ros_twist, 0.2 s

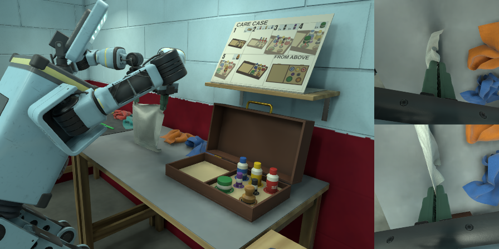R 527 -116 237, 1 19 -98, 100 -1 0, 2. L 532 119 239, 1 -2 -100, 93 -38 2, 2. Base. Camera -225 -1090 477, 66 71 -25, 74 -68 3

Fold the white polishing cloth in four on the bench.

right_twist: {linear: {x: -0.089, y: 0.001, z: -0.081}, angular: {x: 0.00, y: 0.00, z: 0.00}}
right_gripper: {position: 0.000}
left_twist: {linear: {x: -0.091, y: -0.002, z: -0.082}, angular: {x: 0.00, y: 0.00, z: 0.00}}
left_gripper: {position: 0.000}
cmd_vel: {linear: {x: 0.000, y: 0.000}, angular: {z: 0.00}}
